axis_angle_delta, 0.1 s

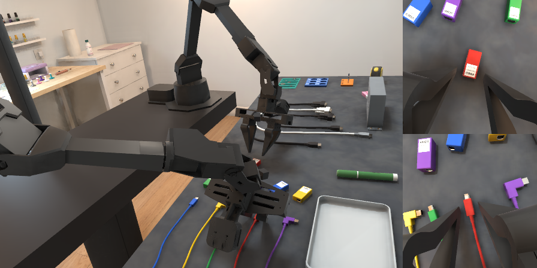R 493 -8 792, -1 44 -90, 100 -1 -2, 26. L 417 206 820, -6 -40 -91, -99 16 -1, 38. Camera 695 -472 1225, -50 76 -42, 86 49 -13

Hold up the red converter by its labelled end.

right position: 0.0 0.0 0.0; rotation: -0.90 -0.05 0.43 0.1; gripper: 2.6
left position: -0.1 -0.1 -1.4; rotation: 0.57 0.41 -0.72 0.3
